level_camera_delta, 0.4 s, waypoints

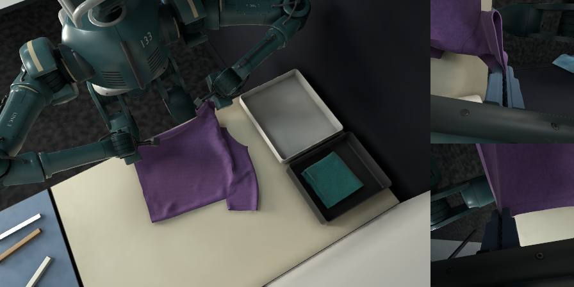R -306 971 415, -16 91 37, 35 41 -85, 3. L -32 933 580, -25 92 32, -33 -39 86, 3. Base. Camera 1807, -2 92 40, 100 2 0

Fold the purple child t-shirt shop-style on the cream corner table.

R490504488500500500497 L486498492503497498498 B499500500
